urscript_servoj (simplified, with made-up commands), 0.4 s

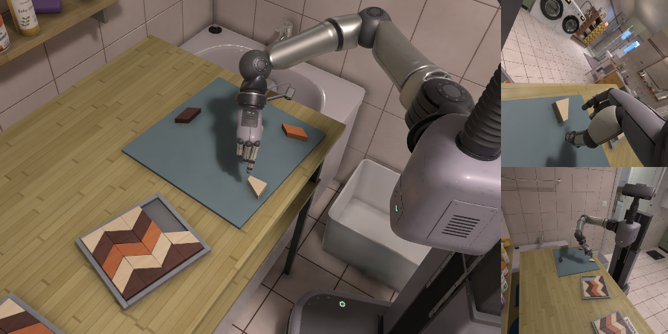R joints 95 68 78 110 -49 -60 -69, 414 -120 869, -1 14 -99, -11 98 14, 30, tips 12 10 104, 12 69 105, 5 36 62, -8 33 55. Torso joints 688. Base. Camera 350 564 1618, 6 -66 -75, -98 -18 8
servoj([1.6620, 1.1866, 1.3684, 1.9119, -0.8559, -1.0504, -1.1996])
rq_move(161)
set_thumb([0.012, 0.010, 0.104])
set_index([0.012, 0.069, 0.105])
set_middle([0.005, 0.036, 0.062])
set_ring([-0.008, 0.033, 0.055])
set_torso([0.688])
set_base([0.000, 0.000, 0.0000])

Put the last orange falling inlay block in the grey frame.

servoj([1.7382, 1.5898, 1.3289, 2.0541, -0.9593, -1.2213, -1.2349])
rq_move(160)
set_thumb([0.012, 0.009, 0.104])
